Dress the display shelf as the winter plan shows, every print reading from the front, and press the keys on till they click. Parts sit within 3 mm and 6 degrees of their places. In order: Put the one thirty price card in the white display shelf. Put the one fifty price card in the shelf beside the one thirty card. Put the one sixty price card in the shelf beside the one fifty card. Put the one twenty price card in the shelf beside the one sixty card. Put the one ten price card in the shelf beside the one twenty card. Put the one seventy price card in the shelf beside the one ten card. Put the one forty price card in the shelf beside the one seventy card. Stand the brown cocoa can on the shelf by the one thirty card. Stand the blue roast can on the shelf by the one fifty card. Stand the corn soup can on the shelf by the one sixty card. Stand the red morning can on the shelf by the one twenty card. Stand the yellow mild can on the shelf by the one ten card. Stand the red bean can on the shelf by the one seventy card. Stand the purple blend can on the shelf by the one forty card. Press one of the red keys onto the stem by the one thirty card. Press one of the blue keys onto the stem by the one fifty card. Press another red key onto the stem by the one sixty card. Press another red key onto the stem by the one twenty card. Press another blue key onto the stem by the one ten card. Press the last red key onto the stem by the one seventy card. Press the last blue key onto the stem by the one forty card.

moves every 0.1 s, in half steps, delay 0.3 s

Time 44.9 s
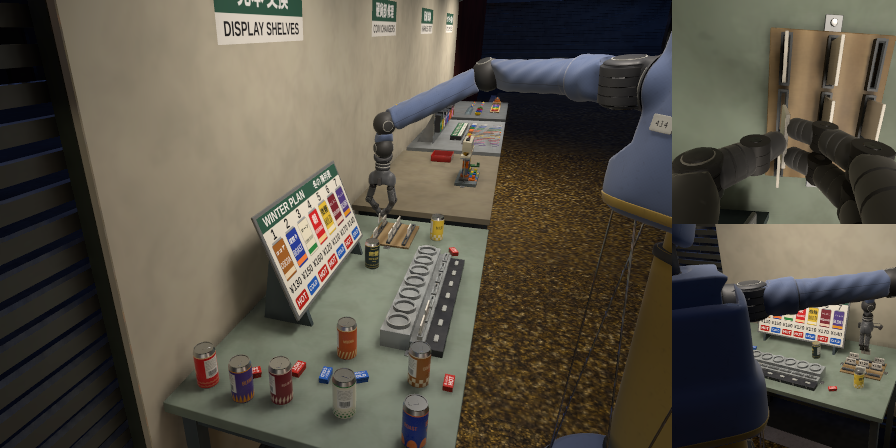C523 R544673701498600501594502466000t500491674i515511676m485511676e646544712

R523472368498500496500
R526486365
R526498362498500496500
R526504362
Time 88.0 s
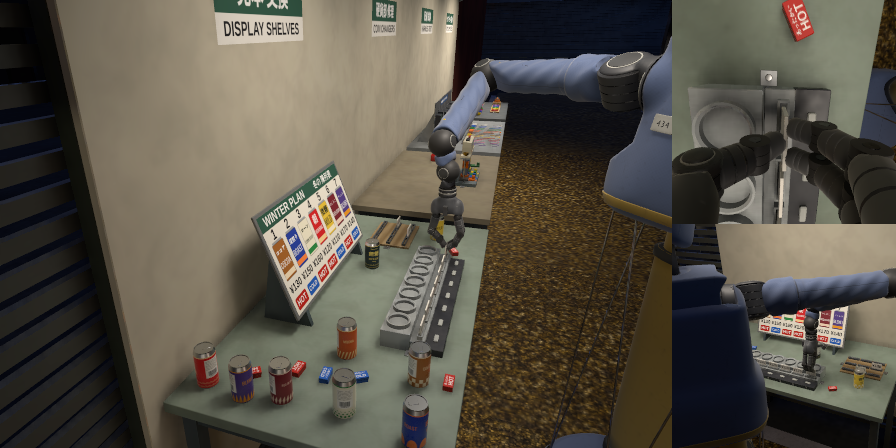C523 R595682627506600498593494464000t500490674i515510676m485511676e641546709

R504508498
R504508498
R504508498
R501508498
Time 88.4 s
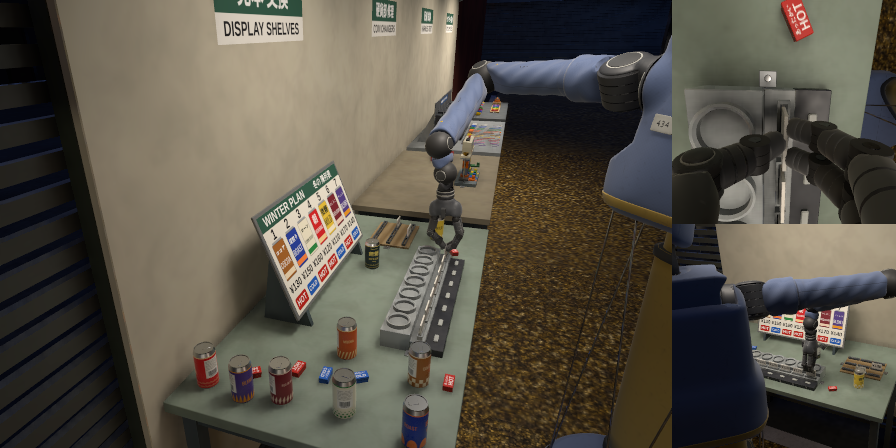C523 R595684627508600499593492463000t500490674i515510676m485511676e639548708

R501506498
hold
Rt500509496i500491497m500492497
Rt500499500i500499500m500499500
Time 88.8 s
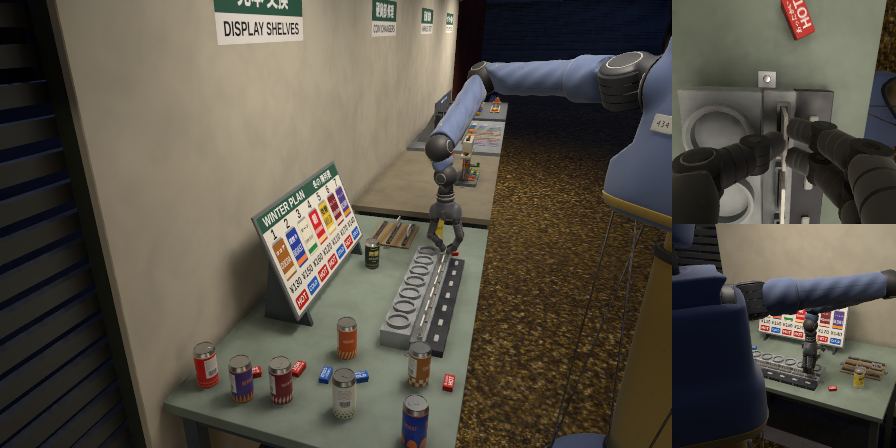C523 R595686627508600499593492463000t500490674i515510676m485511676e638549708

Rt500499500i500501500m500501500
Rt500498500i500503500m500503500
Rt500499500
hold
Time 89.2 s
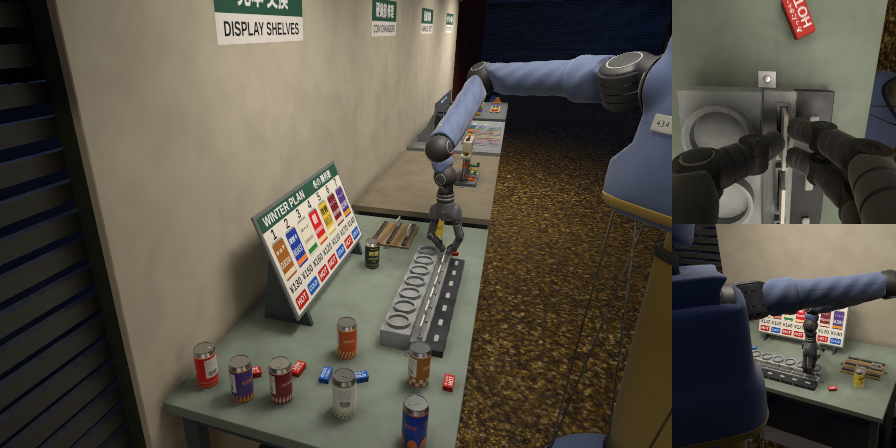C523 R595686627508600499593492463001t500488674i515511677m485512677e638548708

Rt500499500
Rt500496501i500503501m500502501
Rt500495502m500503501
Rt500495502i500504501
Rt500496502m500502501
Rt500497501m500502501
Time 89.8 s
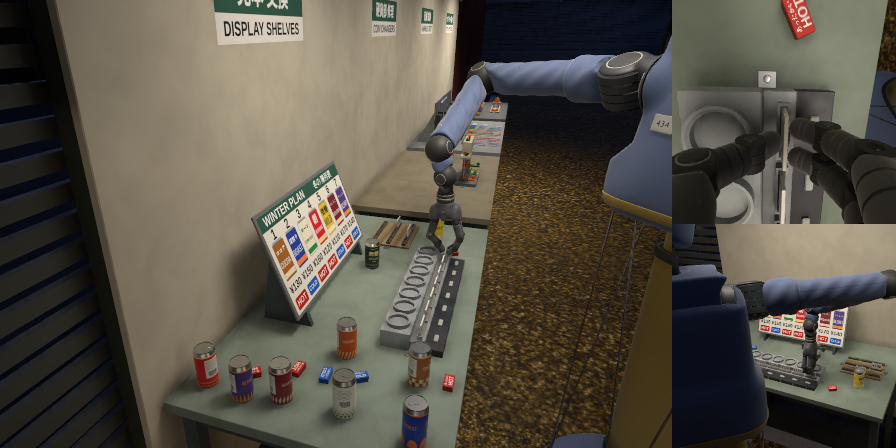C523 R595686627508600499593492463009t500484675i515516677m485516677e638548708

hold
R504488498
R503474497
R495462478500496500500t500492500i500508500m500508500
R484458445500488500500t500484500i500517500m500516500
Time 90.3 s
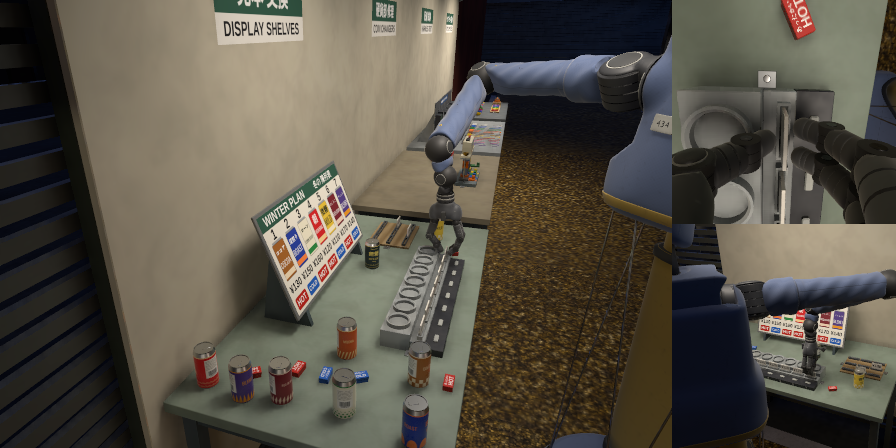C523 R595686627508600499593492463015t500480677i515518678m485518678e639548708

R476464411502482501500t500477500i500523500m500523500e429518463
R467472391502476501500
R460472368500468503500
R463478371502464501500
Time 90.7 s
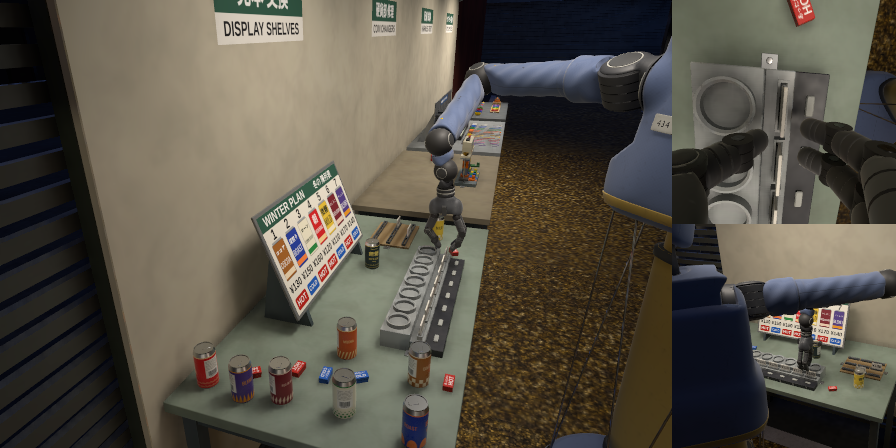C523 R592679618508600499595492470044t500466677i515532678m485532678e632550704

R466484379502464501500
R466484379500462503500e402520409
R466486379500460503500
R465488378499458502500
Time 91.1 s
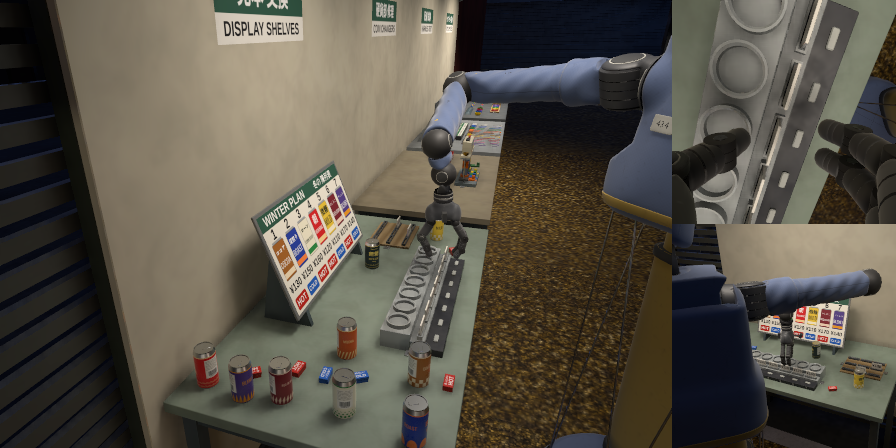C523 R583674590506600501600494496064t500456677i515542678m485542678e607557686

R465490378497456503500
R466488379497456503500
R468490381497456503500e435506395
R466490379499456504500e439500393
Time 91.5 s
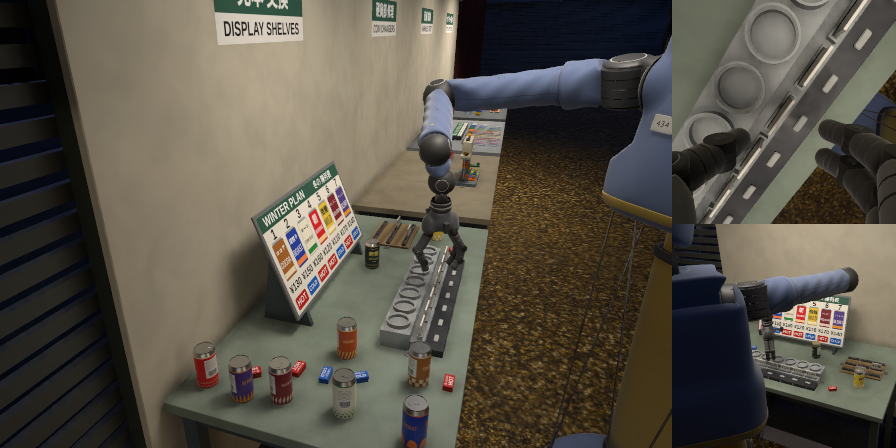C523 R574672563504600502596495528064t500456677i515542678m485542678e587561663

R465490381499458504500
R465490378499458502500
R466492382497460500500e459492394
R468492386496464502500e460456393
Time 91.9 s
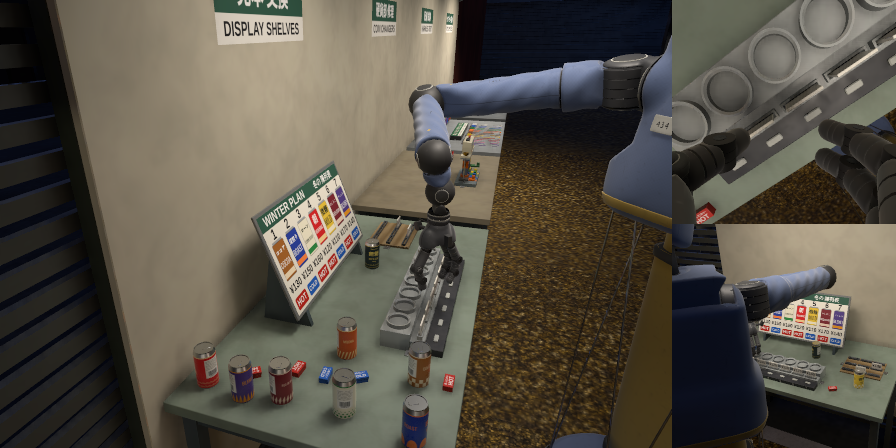C523 R566671536502600502581497559064t500456677i515542678m485542678e572562637

R470494388497466503500e461422385
R468494383497466503500e465400368
R465494384497468503500
R466496389496474502500e487470392
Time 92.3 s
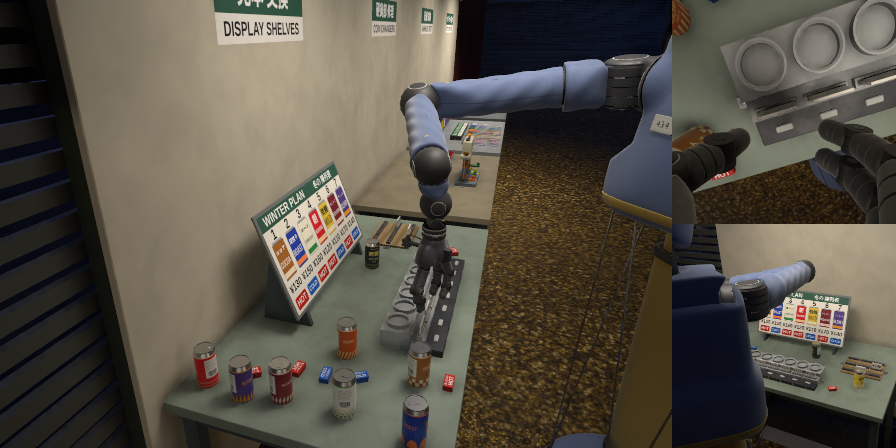C523 R558670510501600501560498580064t500456677i515542678m485542678e563552611

R472504403497480500500
R478504427499486502500
R488508453499490502500
R495510478
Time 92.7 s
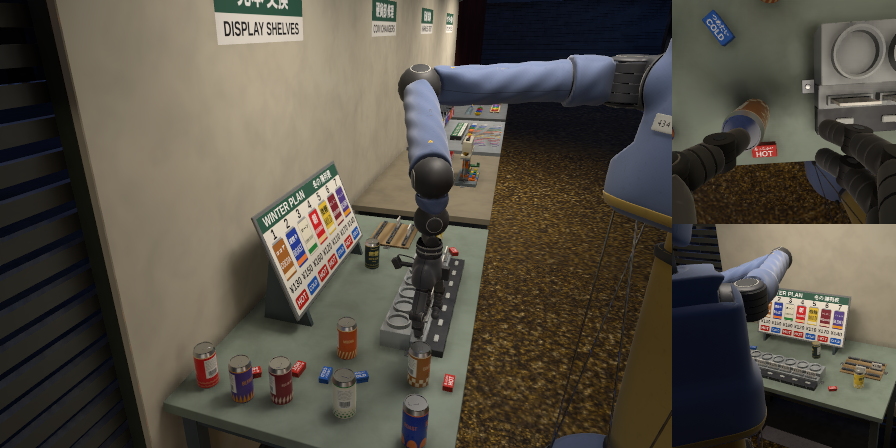C523 R550670485501600501542499591064t500456677i515542678m485542678e559542584

R502508491
hold
R503498500499500502500
hold
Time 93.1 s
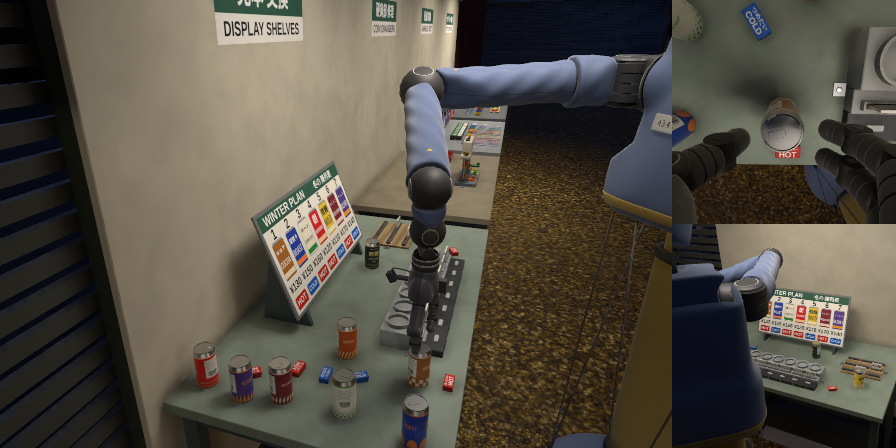C523 R548673479501600500538500592064t500456677i515542678m485542678e559544577

hold
R504512495
R502528494t500501500
R501536496t500504500i500497500m500497500
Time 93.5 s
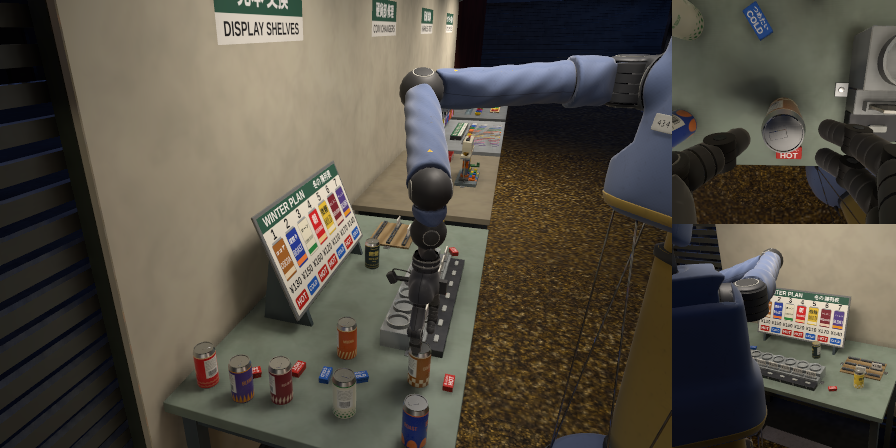C523 R548673479500600500538500593064t500456677i515542678m485542678e559544578

R501534498
R504528498i500498500m500498500
R504520498t500506499i500495499m500495499
R503510500t500505500i500493500m500493500
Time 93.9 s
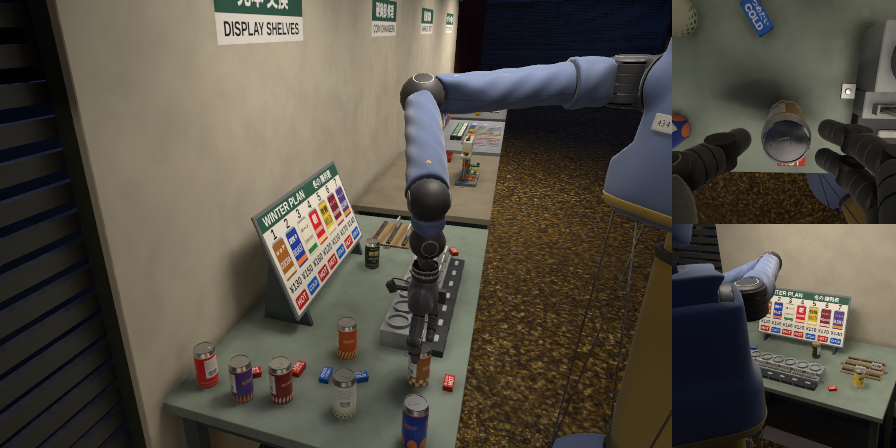C523 R548680478500600500538500592060t500458677i515541678m485541678e560549576

R503504500t500505500i500490500m500490500
Rt500505500i500496500m500496500
Rt500505500i500496500m500495500
Rt500503500i500499500m500499500
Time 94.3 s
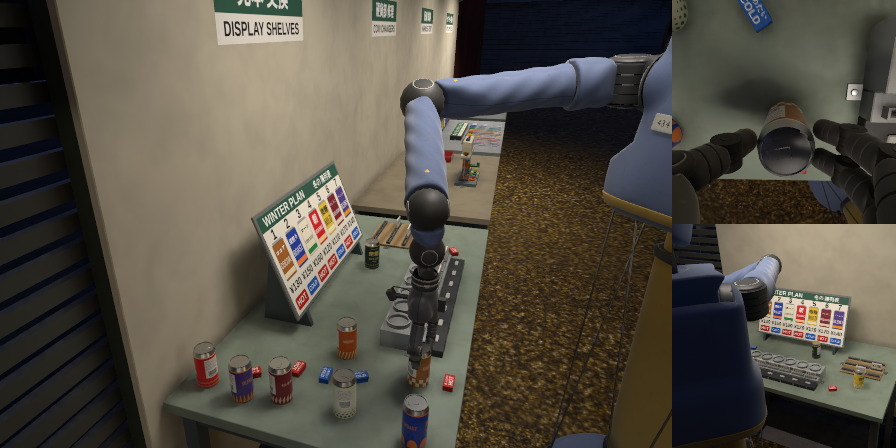C523 R548684478500600500538500592048t500464677i515534678m485534678e560551576

Rt500506498i500496499m500495499
R503496500t500509497i500493498m500493498
R503482500500502500500
R500466506500508500500t500509498i500492498m500491498
R497452531500530500500
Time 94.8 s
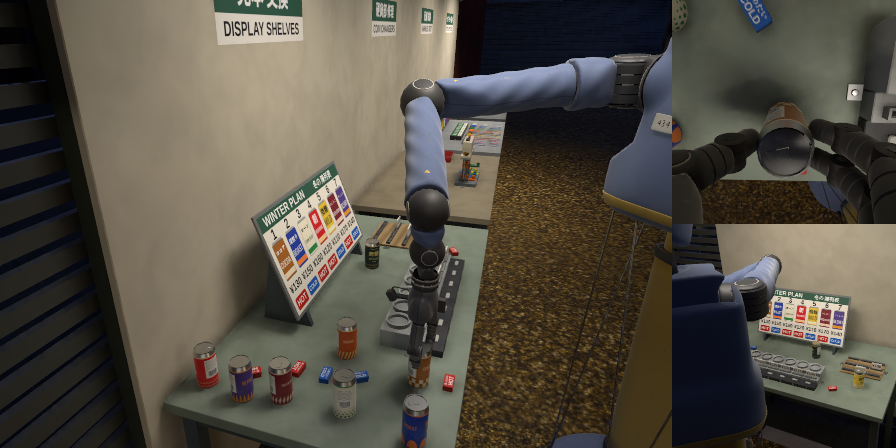C523 R548684478500600500538500592043t500467676i515532678m485532678e560551576

R493446557500554500500
R492450572500568500500e502486581
R493456573500574500500e503490574
R493462570500578500500e504472564
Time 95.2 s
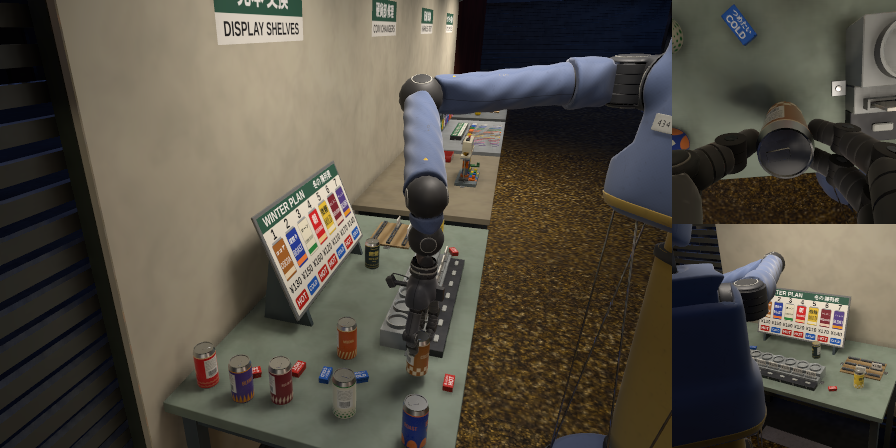C523 R547675485500600500558500581042t500467676i515531677m485531678e559548585

R491464566500578500500e506466561
R491468566500578500500e508482565
R493472570501578498500e511474562
R490474576501574498500e512470566
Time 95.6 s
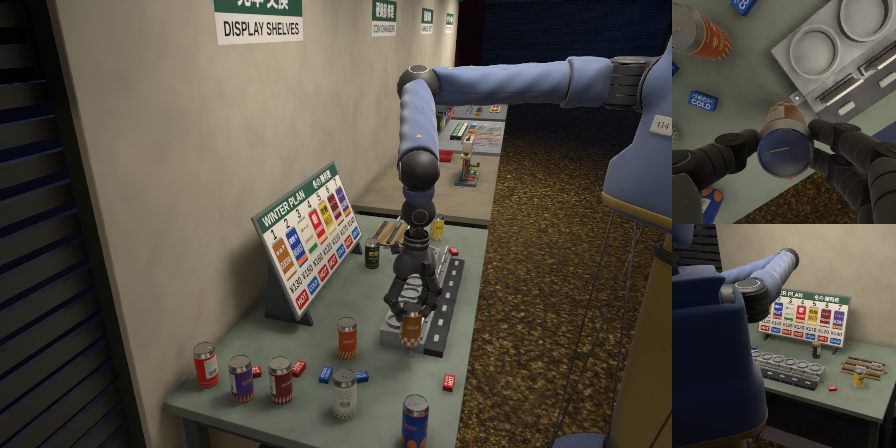C523 R544666501499600499594501535042t500467676i515531677m485531678e561541601

R490480576500566500500
R495498559500548500500
R497514534501528498500
R500516513501514498500
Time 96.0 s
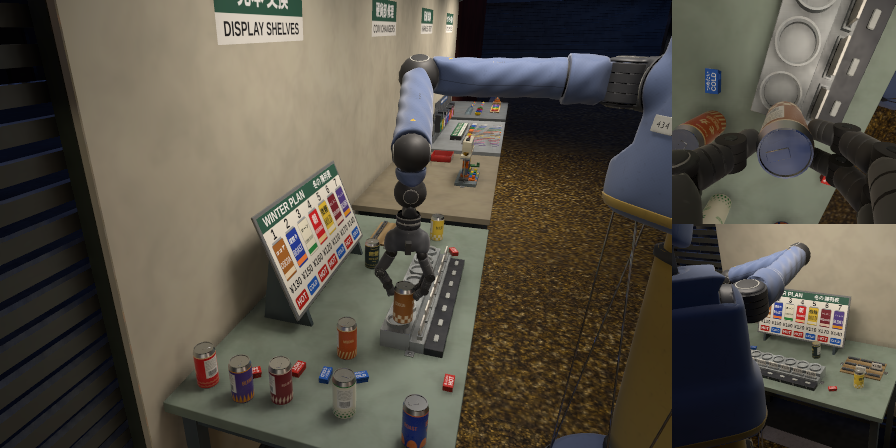C523 R542661518499600500598501480042t500467676i515531677m485531678e564537617

R502512501502506501500
hold
hold
R503496500
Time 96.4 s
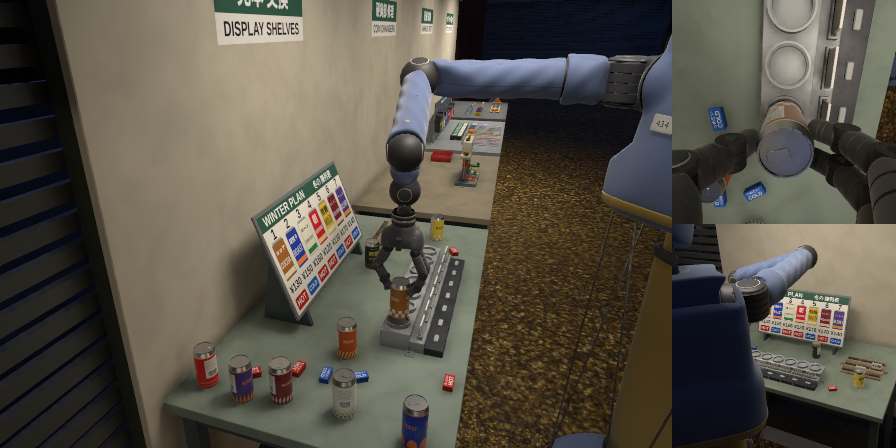C523 R541665523500600500594500466042t500467676i515531677m485531678e565540620

R503498500
hold
R501502496500502500500
R502504494
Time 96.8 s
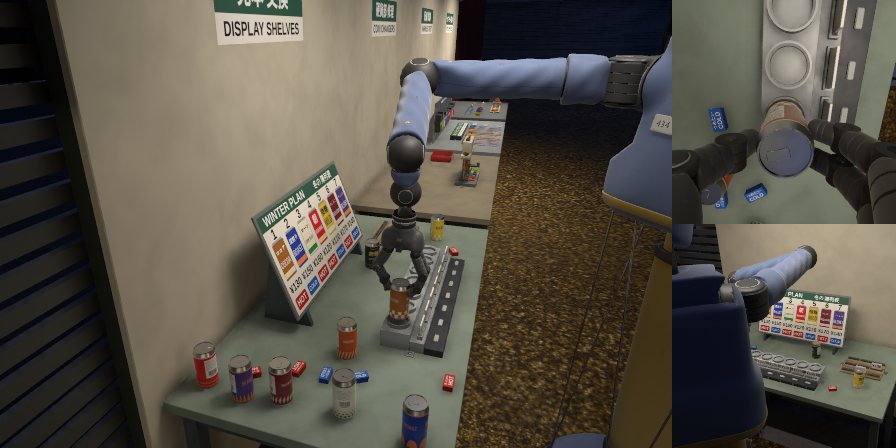C523 R541665523499600500594501466042t500467676i515531677m485531678e565540620

R504506495
R503508497
R504508498
R504508498e498502496
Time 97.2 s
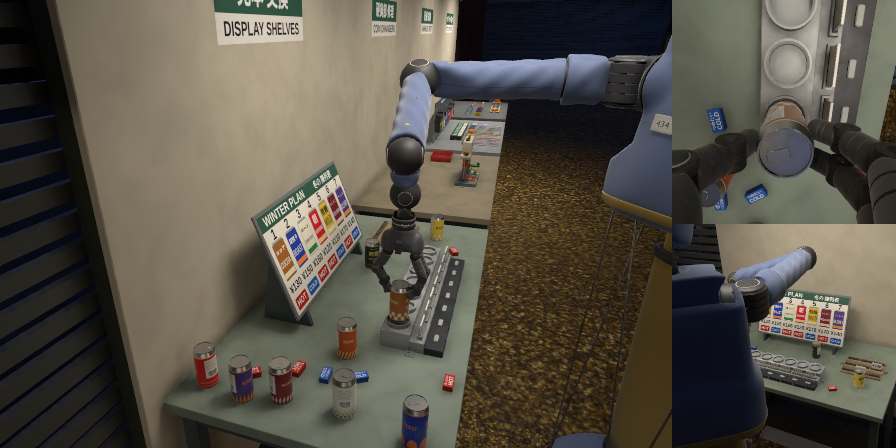C523 R541667522500600500594501465042t500467676i515531677m485531678e564541620

R503508500
R503506500
R503506497t500507498i500495499m500495499
Rt500502500i500498500m500498500
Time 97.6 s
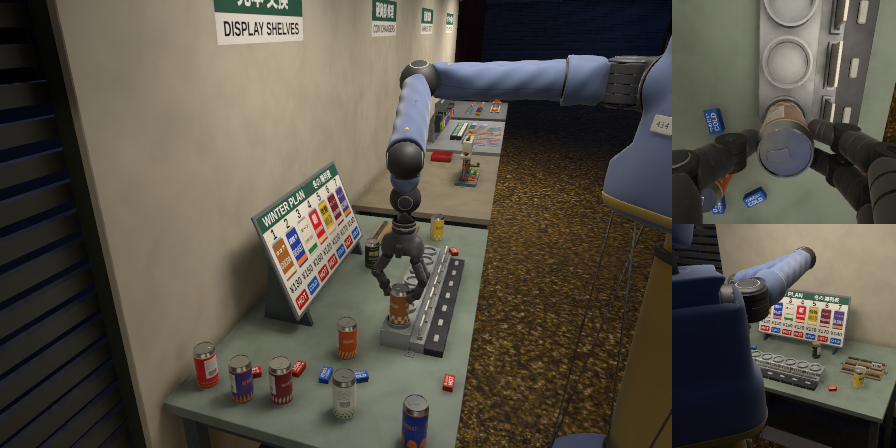C523 R541669522499600500594501465042t500467676i515531677m485531678e564542619

Rt500499500i500501500m500501500
Rt500498500i500502500m500502500
Rt500497500i500504500m500504500
Rt500496500i500505500m500505500
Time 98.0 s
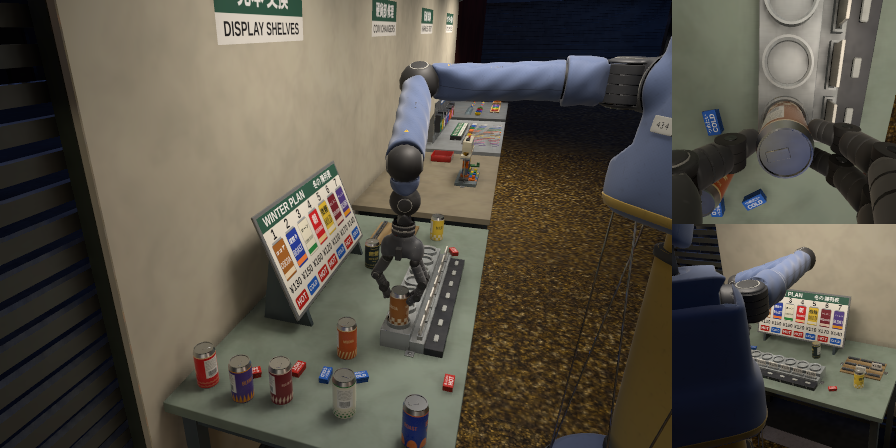C523 R541670522499600500594501465044t500465677i515532678m485532678e564542619

Rt500496500i500505500m500505500
hold
hold
hold
hold
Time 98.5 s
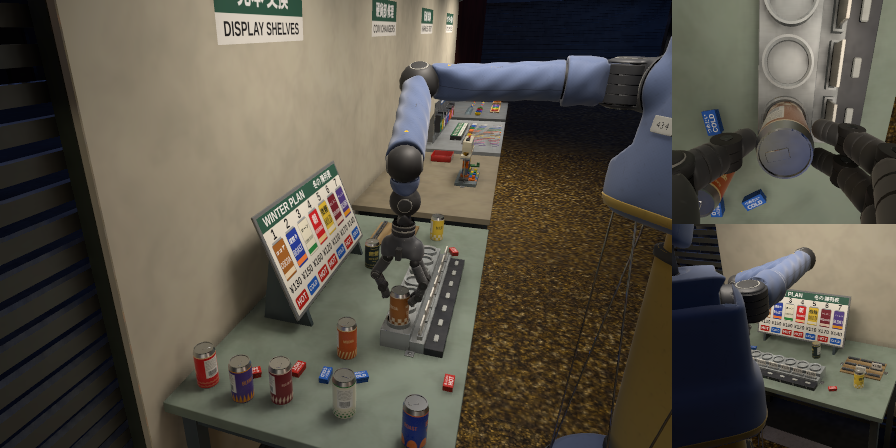C523 R541671522499600500594501465054t500461677i515537678m485537678e564542619

hold
R503480500
R503460497t500496500i500504500m500504500
R503450484
R503454466500498500500t500496500
R500468426500496500500e485486435
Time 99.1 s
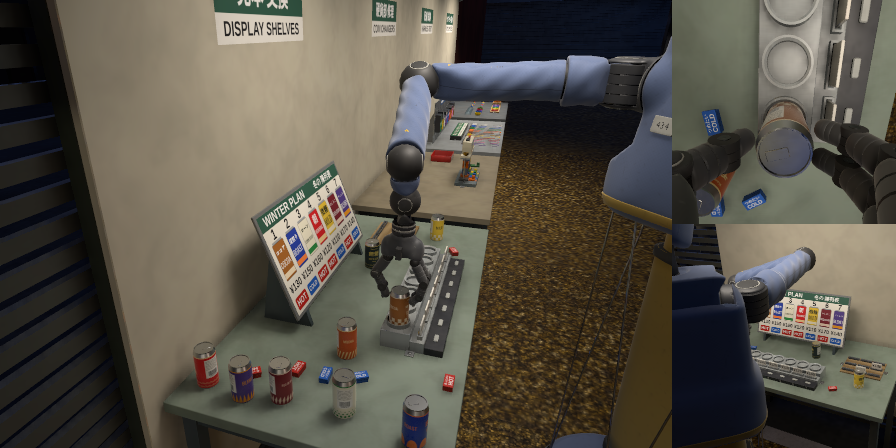C523 R541668522499600500594501465055t500460677i515538678m485538678e564540619

R498484391501492498500e478466387
R499496375501490498500e480470373
R497498374502490501500e486492381
R499502381499488502500e492510389
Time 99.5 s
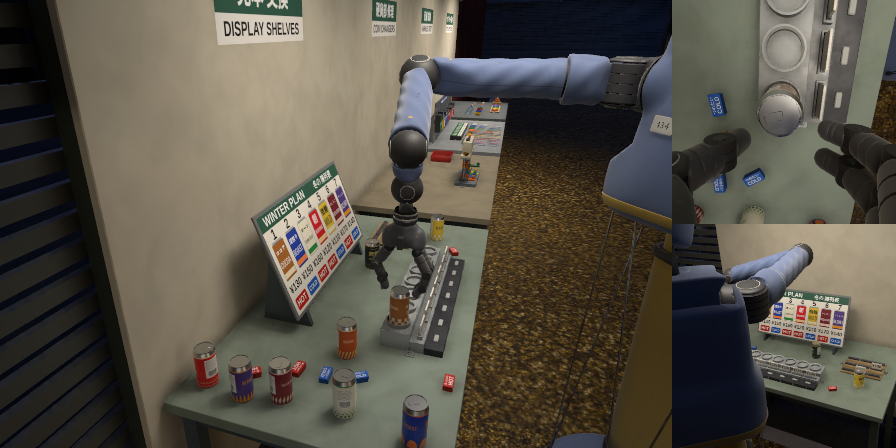C523 R541660510500600500594500467063t500456676i515542678m485542678e561534605

R500506382499486502500e498516385
R499506381499486502500e503514382
R499508378499488502500e510520377
R499510378499488502500e515520381
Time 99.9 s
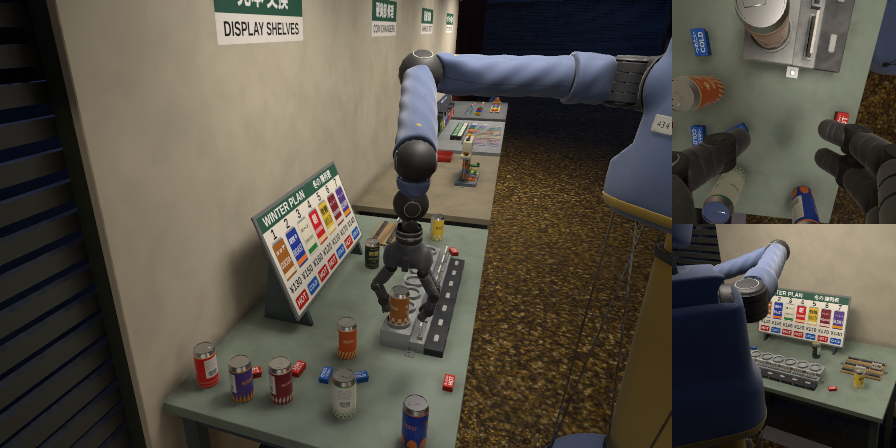C523 R539661483500600500597500476063t500456676i515542678m485542678e559534578

R500514379499488502500e521522376
R499520387500490503500
R502526396499492502500
R503530426499494502500
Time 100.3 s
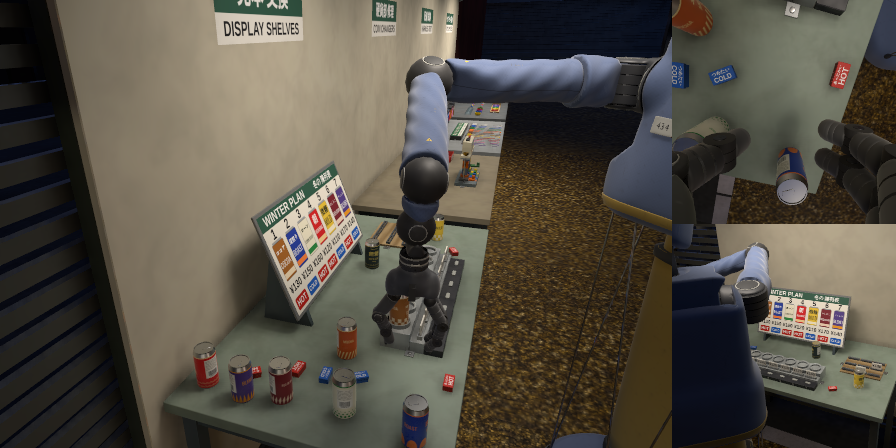C523 R538664456501600500599499486063t500456676i515542678m485542678e563537550

R498524456
R500520482
R504514495
R503506500
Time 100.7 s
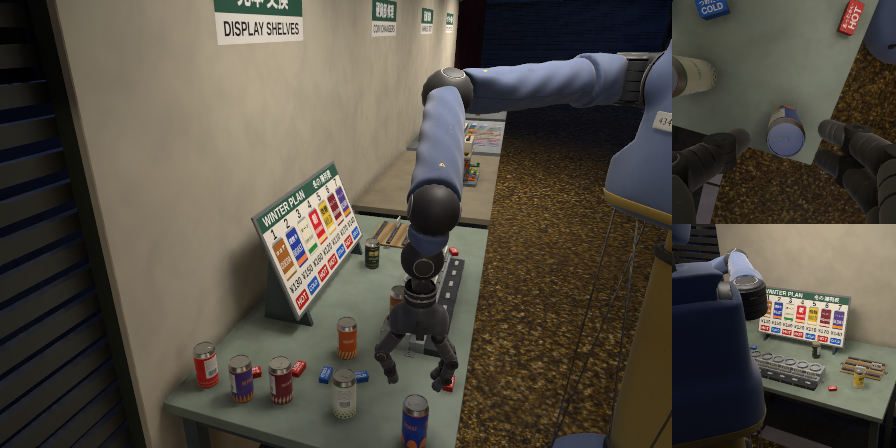C523 R538670436501600501600499491063t500456676i515542678m485542678e568543531

hold
hold
hold
R505510497
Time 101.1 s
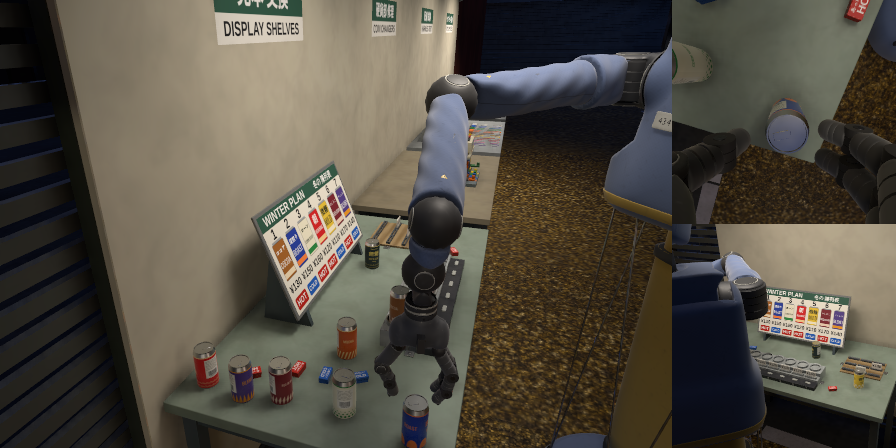C523 R538673435500600500600500491063t500456676i515542678m485542678e569545531

R505526497499498502500
R505536497t500503500i500498500m500497500
R504536498i500497500
R504530501t500502500i500499500m500498500
R503520500t500505499i500496500m500496499
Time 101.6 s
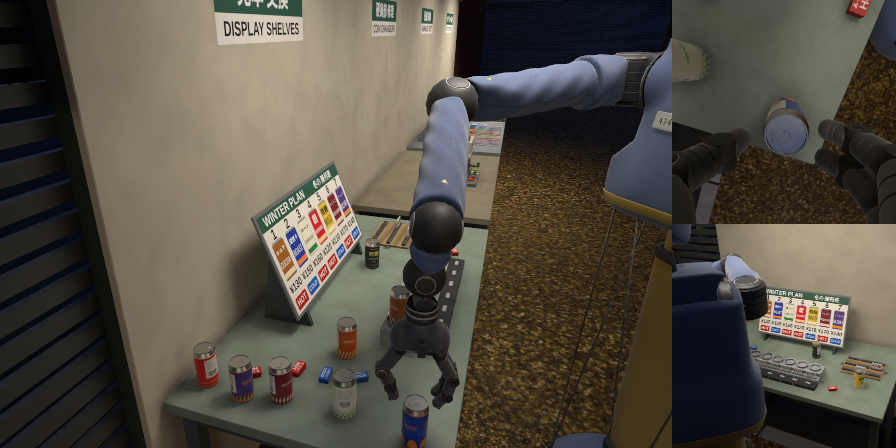C523 R538677434500600500600500492063t500456676i515542678m485542678e569548530

R503510500t500507500i500493500m500493500
R503504500t500501500i500499500m500499500
R503500500t500504500i500497500m500497500
Rt500504500i500496500m500496500
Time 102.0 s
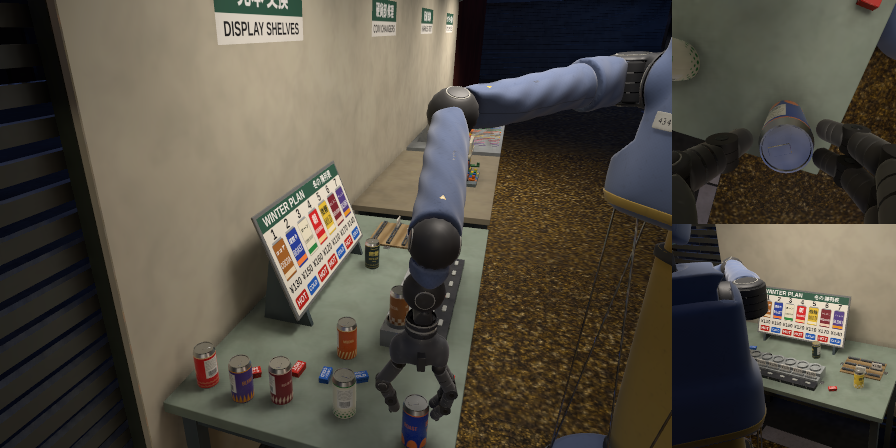C523 R538683434500600500600500492056t500460676i515539678m485538678e570552529

hold
Rt500504500i500496500m500496500
Rt500501500i500500501m500499500
R503496500t500504499i500498499m500497499
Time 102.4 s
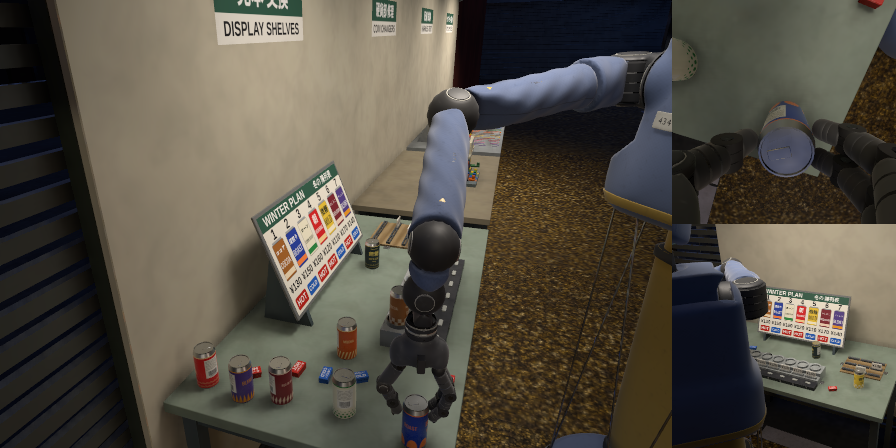C523 R538684434499600499600500492046t500465676i515534678m485534678e570552529

R503492500t500508498i500494499m500495499
R504480501t500510497i500493498m500493498
R506466508t500509498
R519450537500502500500t500509498i500492499m500492499
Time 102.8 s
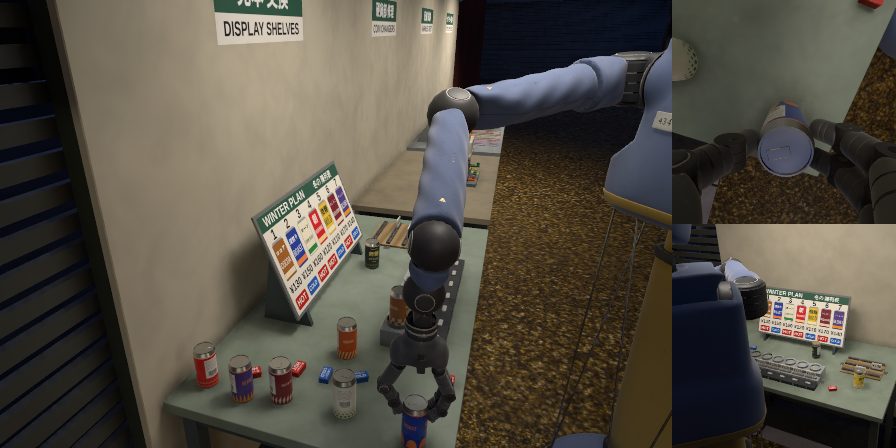C523 R538683434499600499600500492043t500467676i515533678m485533678e570552529

R533442570501504498500
R540446597501506498500
R546458613500508500500i500493498
R549466618501508498500
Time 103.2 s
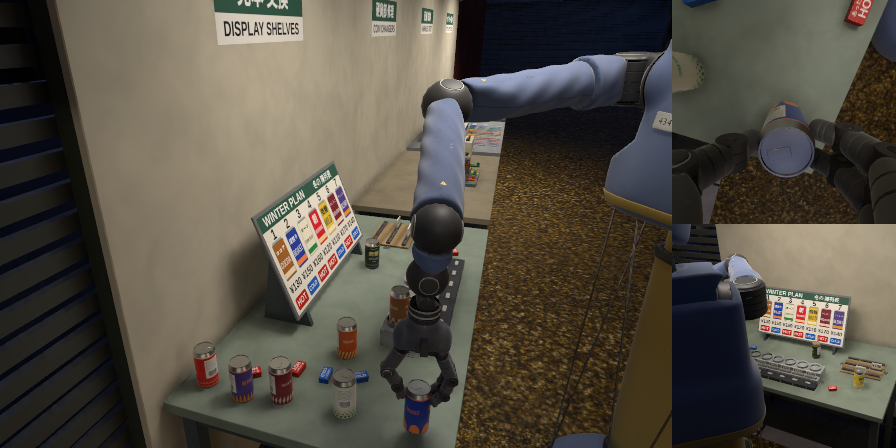C523 R542674442499600500600501490042t500468676i515532678m485532678e565545541

R549474621503510497500
R545478620501510498500e490482617
R542480623501510498500
R537482626503510497500
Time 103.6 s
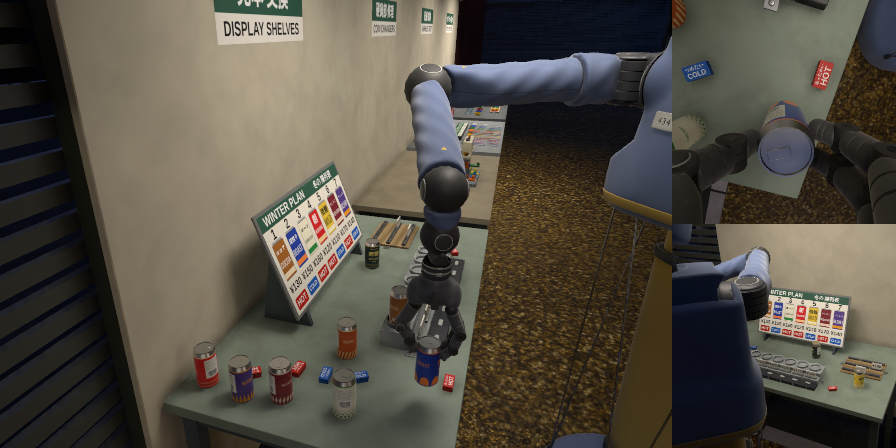C523 R552666468499600499599501484042t500467676i515532678m485532678e560540569

R532486629503510497500e507492624
R523484630501510498500e514486625
R513486629501510498500e521490623
R496488628501510498500e527492628
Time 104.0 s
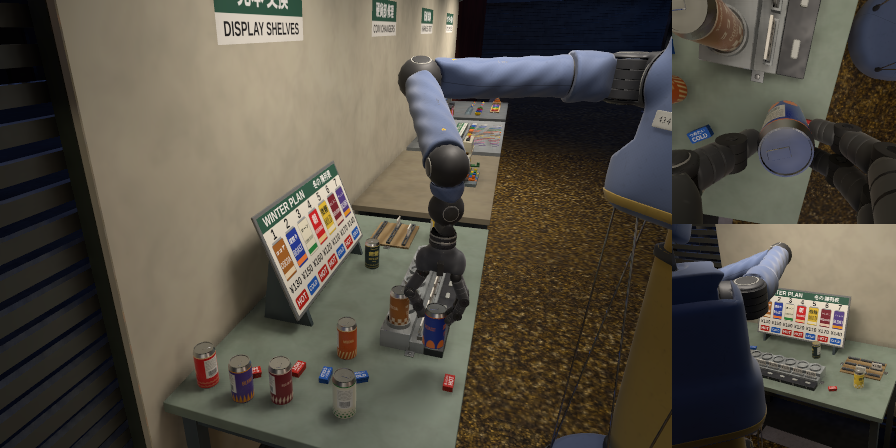C523 R559663496499600499597501476042t500467676i515532678m485532678e560536596

R482494626503508497500e533498622
R462496615501508498500e534496605
R450504596501506498500
R451508564
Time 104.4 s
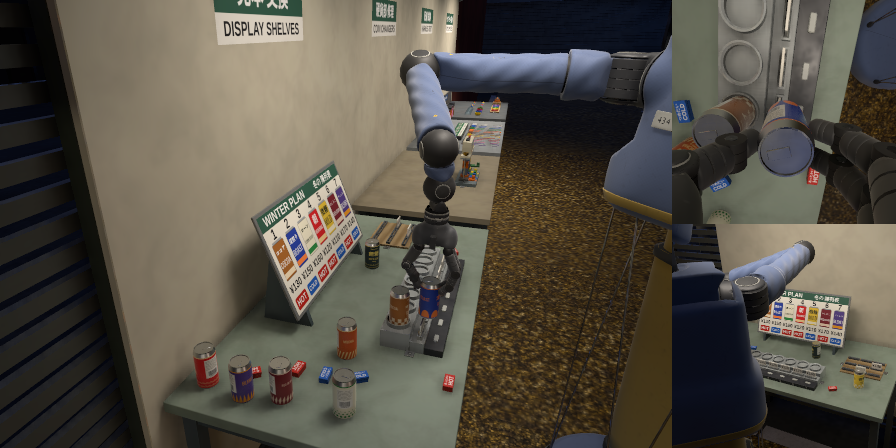C523 R558660525499600499595501469042t500467676i515532678m485532678e566534625

R465518535503502500500
R481514513502502501500
R496512502
hold
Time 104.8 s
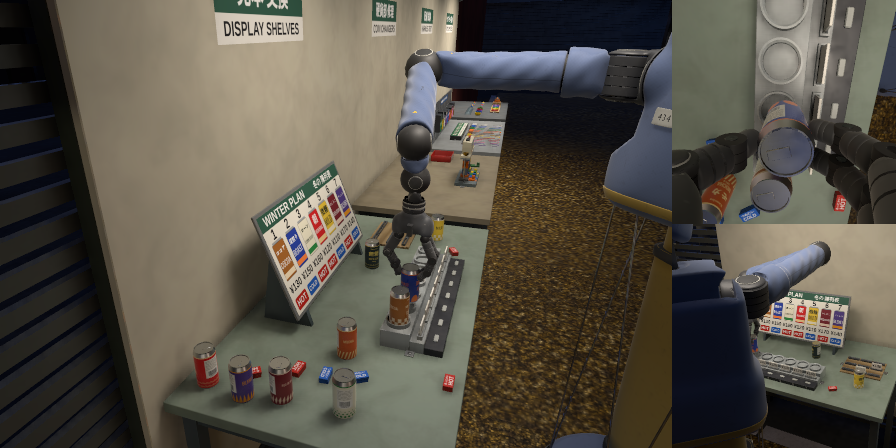C523 R548663541500600500594500467042t500467676i515532678m485532678e570535637

hold
hold
hold
hold
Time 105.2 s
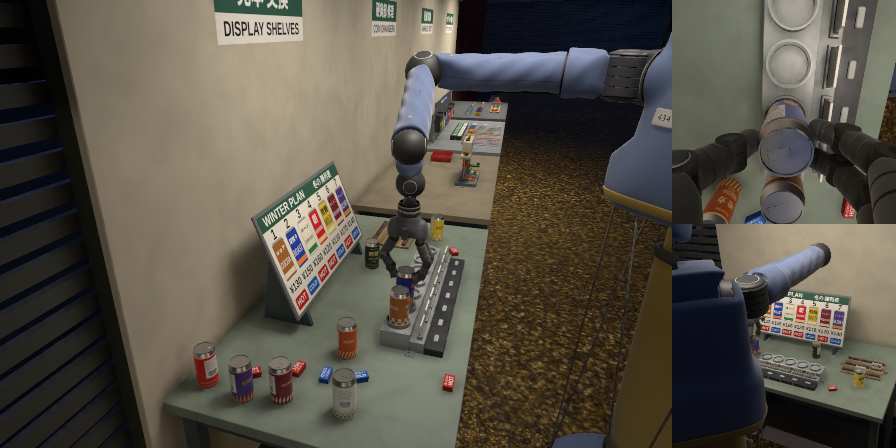C523 R547665541500600500594500466042t500467676i515532678m485532678e571536637

R503502497
R502504494500502500500
R504506495
R504508498
R504508498
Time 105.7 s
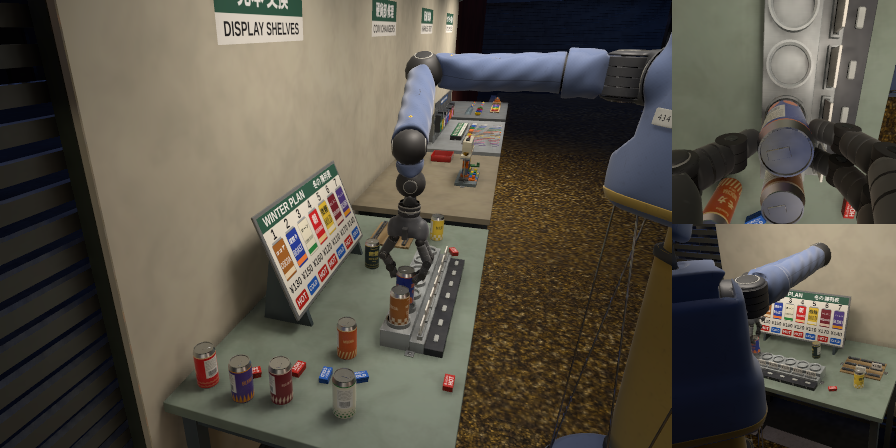C523 R547666541500600500594500466042t500467676i515532678m485532678e570536637

R504508498
R503508500
R501508498
R503506497t500505499i500496499m500496499
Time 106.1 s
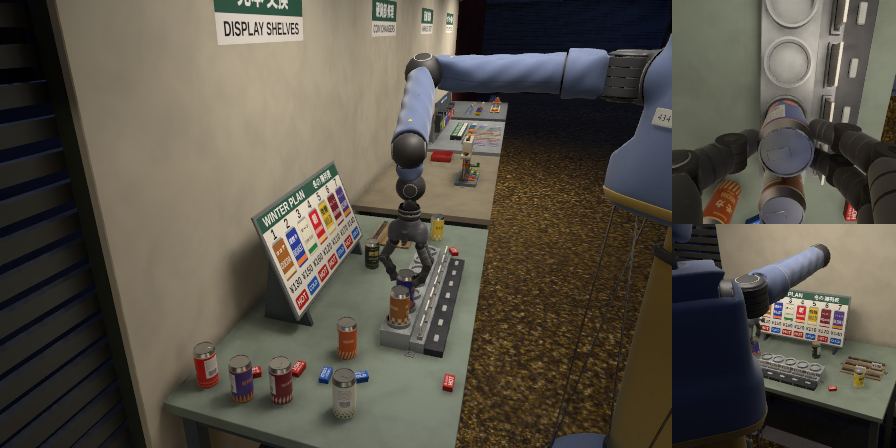C523 R547668541500600500594500465042t500467676i515532678m485532678e570538636

Rt500501500i500499500m500499500
Rt500499500i500501500m500501500
Rt500497500i500503500m500503500
Rt500496500i500504500m500504500
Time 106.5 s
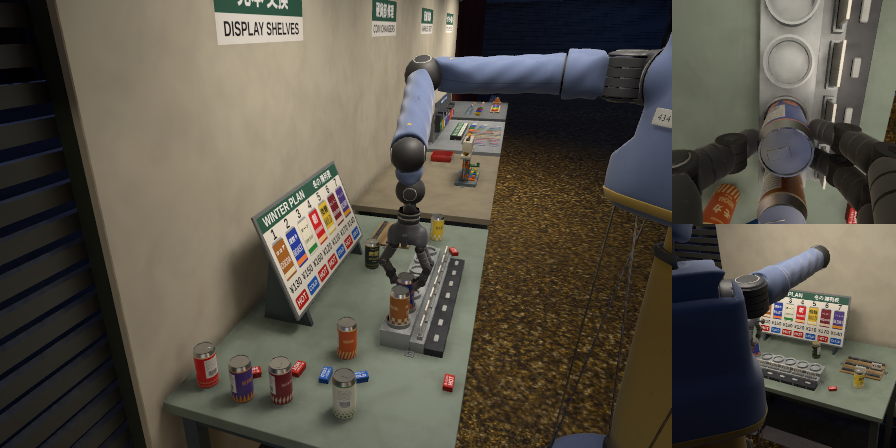C523 R547670541500600500594500465043t500467676i515532678m485532678e570539636

Rt500495500i500506500m500506500
Ri500504500
Rm500503500
hold
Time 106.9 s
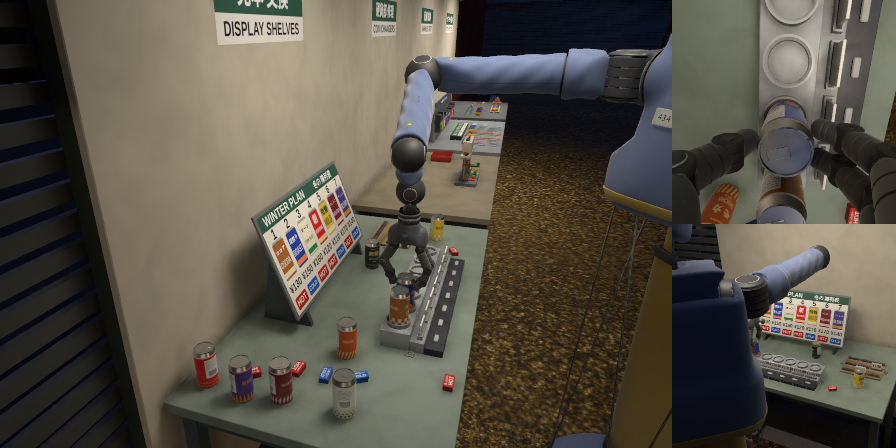C523 R547670541500600500594500465051t500463676i515536678m485536678e570539636

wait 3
R503476500
R501456496500498500500t500495500i500504500m500504500
R494444479500488500500
R483444459502474501500e486466461
